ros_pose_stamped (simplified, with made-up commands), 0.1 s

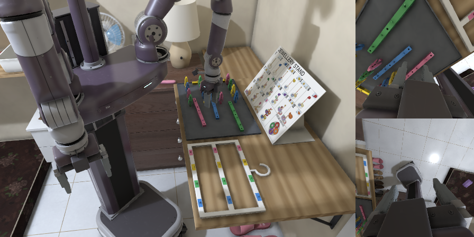R 281 -270 271, 1 0 -100, -34 -94 0, 94. L 196 396 105, 0 0 -100, -10 -99 0, 40. Base. Camera 743 -407 802, -53 56 -63, 74 67 -3
right_pose: {position: {x: 0.2807, y: -0.2697, z: 0.2713}, orientation: {x: -0.985, y: 0.172, z: -0.003, w: 0.001}}
right_gripper: {position: 0.0940}
left_pose: {position: {x: 0.1958, y: 0.3962, z: 0.1049}, orientation: {x: 0.999, y: -0.050, z: 0.002, w: 0.001}}
left_gripper: {position: 0.0400}
base: {forward: 0.0000, left: 0.0000, turn_left: 0.000}

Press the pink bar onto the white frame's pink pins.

right_pose: {position: {x: 0.2806, y: -0.2696, z: 0.2713}, orientation: {x: -0.985, y: 0.172, z: -0.003, w: 0.000}}
left_pose: {position: {x: 0.1821, y: 0.4032, z: 0.1061}, orientation: {x: 1.000, y: 0.028, z: 0.001, w: 0.001}}
